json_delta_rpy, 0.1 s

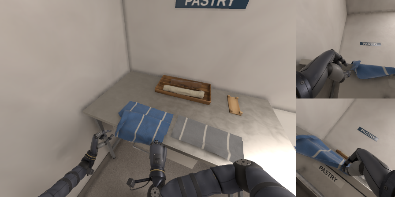R 440 47 878, 76 10 -64, 64 9 77, 0, tips 13 40 125, 17 51 126, 6 45 62, -10 43 56, -22 41 51. L 479 324 831, 78 -63 -2, -34 -39 -86, 7, tips 15 -31 124, 16 -63 125, 6 -44 74, -10 -40 65, -21 -39 59. Base. Head 11 40. Camera 133 17 1450, 75 15 -64, 20 -98 0

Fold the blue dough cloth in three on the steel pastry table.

{"left": {"position": {"x": 2.2, "y": -1.0, "z": 0.0}, "rotation": {"roll": -0.8, "pitch": 0.6, "yaw": 1.5}, "grip": 0.11}}
